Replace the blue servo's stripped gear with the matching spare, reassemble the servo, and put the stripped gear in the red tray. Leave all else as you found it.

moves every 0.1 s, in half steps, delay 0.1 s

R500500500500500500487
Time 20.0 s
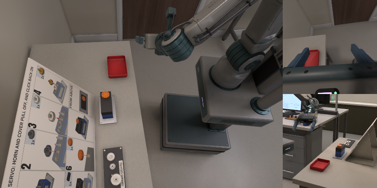C560 R523620381480562576598509518110e601535367

R496500496500494500500
R490500492500486498485
R483502481500476498500
R473504471500468496486
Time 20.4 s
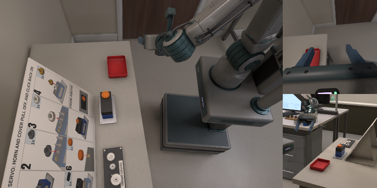C560 R522620379476562574597508524084e602535367

R464508460500462496500
R458510452500462496500
R456512450500462496500
R454514448500462498500
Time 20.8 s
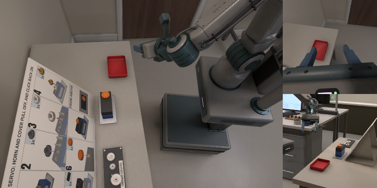C560 R515621371459563566587506548070e602534367

R454514450500462498500
R454514450500462496500
R454514450498462496500
R456516450498462496500
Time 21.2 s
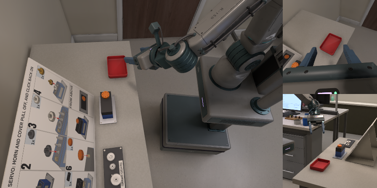C560 R505624360445564554572503570070e599535365

R456518450500462496500
R456518450500462496500
R456518450500462498500
R456520450500462498500
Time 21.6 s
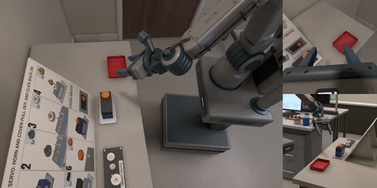C560 R496628350435566537551501586070e595536364

R458522450500462496500
R458524450498462496500
R458522452498460496500
R462526456500460496500
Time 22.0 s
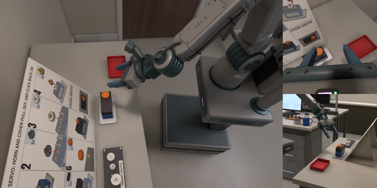C560 R487632340428567519526501597070e590538363

R468526463500462498500
R475526469500462498500
R483524479500468496500
R491520488500476498500
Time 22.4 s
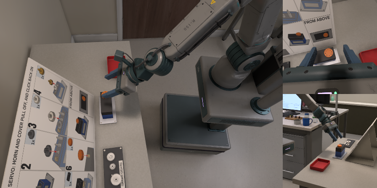C560 R481637333427569502502500600070e584541363

R496512494498486498500
hold
hold
R500500500
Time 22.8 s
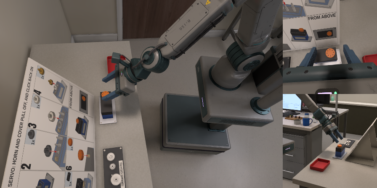C560 R480640331429570493490500600070e582542364

R500500500500500500478
R498512500
R494530498
R492540498498502500500
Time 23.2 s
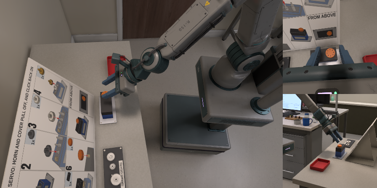C560 R480642331429570493490500600048e581542364

R494534500
R500524502
R502516500
R500510500
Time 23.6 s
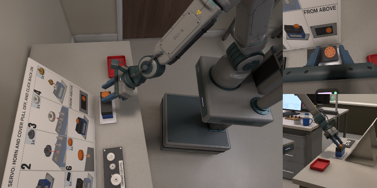C560 R479648331429570493491501600048e576545364

R500504500
hold
R500500500500500500460
R500498500500500500460
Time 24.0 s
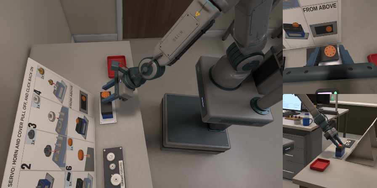C560 R479649331429570493491501600048e575545364

R500500500500500500460
R500500500500500500490
R500500500500500500490
R500496500500500500490
R500492500
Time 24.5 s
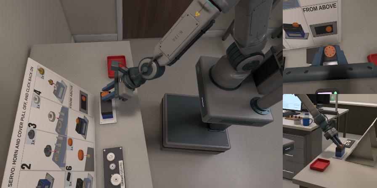C560 R479649331429570493491501600029e575545364

R500484500
R500474500
R502476500
hold
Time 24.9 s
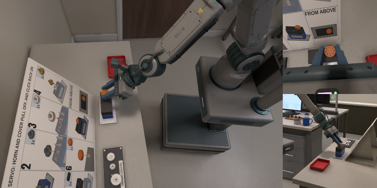C560 R479645331429570493491501600029e577544364

R500498502
hold
hold
hold
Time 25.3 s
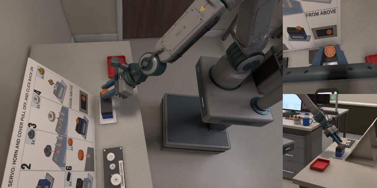C560 R479645331429570493491501600029e578544363

R508492490500498500500
R519486477
R538490456500496500500
R553504438500494500500
R561518429500494500500
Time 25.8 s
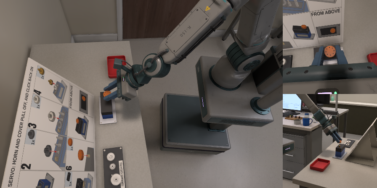C560 R483643326429570492490501599029e581542362

R563528427500494500500
R561538429500494500500
R557544432500494500500
R555552436500494500500
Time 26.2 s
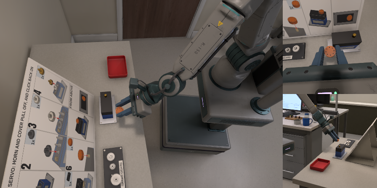C560 R495648312429570489485501599029e582543358

R549560440500494500500
R538564458
R523560475500498500500
R511546488
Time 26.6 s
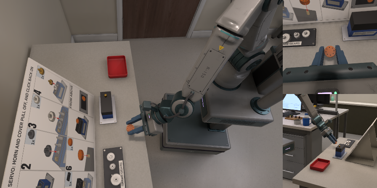C560 R505660300430570487482501598029e575548350

R504532496
R500518500
R500508502500500500519
hold
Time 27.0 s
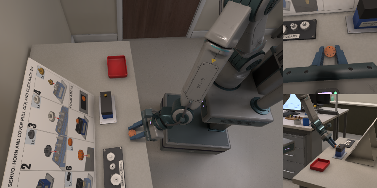C560 R507667298430570486481501598029e570552348

R500500500
hold
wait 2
R500486500
R498472502500500500521
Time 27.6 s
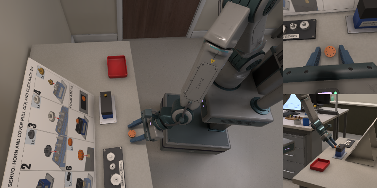C560 R507668298430570486481501598048e570552348

R492458510
R481452521500500500536
R464448537500502500500
R452446546500502500521
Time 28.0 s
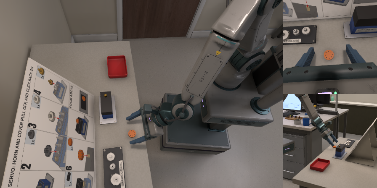C560 R505660300430570486481501598089e575548351

R444450554500502500500
R442454558500502500500
R439460561
R439466559500502500500
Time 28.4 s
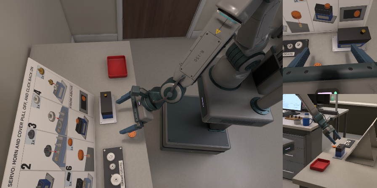C560 R496651309429570487483501598110e579544357

R444478558
R450490550500504502500
R465506535
R479516519
